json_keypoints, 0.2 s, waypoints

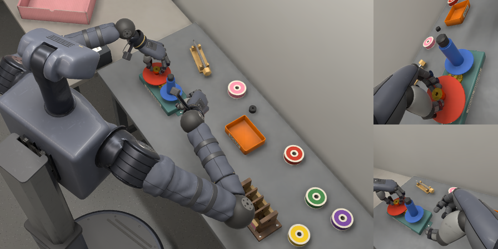R 463 -72 195, 8 66 -74, 99 -12 0, 21, tips 15 22 124, 15 72 125, 6 44 74, -10 40 66, -21 39 60. L 574 148 86, -1 0 -100, -55 83 1, 20, tips 14 -29 124, 24 -64 125, 6 -64 125, -10 -40 61, -21 -40 55. Base. Camera -386 -749 1732, 43 33 -84, 62 -79 0
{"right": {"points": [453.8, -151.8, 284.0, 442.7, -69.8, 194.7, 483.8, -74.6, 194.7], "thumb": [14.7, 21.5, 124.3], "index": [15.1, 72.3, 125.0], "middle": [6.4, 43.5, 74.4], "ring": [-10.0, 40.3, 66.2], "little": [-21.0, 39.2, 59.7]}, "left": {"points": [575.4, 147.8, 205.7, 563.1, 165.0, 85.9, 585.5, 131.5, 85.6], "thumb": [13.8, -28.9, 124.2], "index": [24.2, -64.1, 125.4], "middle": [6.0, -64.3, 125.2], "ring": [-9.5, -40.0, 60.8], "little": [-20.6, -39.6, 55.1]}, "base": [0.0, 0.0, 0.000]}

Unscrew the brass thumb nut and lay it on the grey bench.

{"right": {"points": [452.5, -152.9, 284.8, 442.4, -70.6, 195.6, 483.4, -75.8, 195.7], "thumb": [14.8, 21.4, 124.3], "index": [15.0, 72.5, 125.0], "middle": [6.4, 43.5, 74.5], "ring": [-10.0, 40.4, 66.3], "little": [-21.4, 39.1, 59.0]}, "left": {"points": [574.2, 148.0, 205.7, 562.0, 150.6, 85.7, 586.6, 145.8, 85.7], "thumb": [17.2, -45.2, 119.7], "index": [22.2, -55.5, 123.4], "middle": [6.0, -57.0, 122.6], "ring": [-9.5, -40.5, 57.9], "little": [-20.6, -39.7, 52.5]}, "base": [0.0, 0.0, -0.001]}
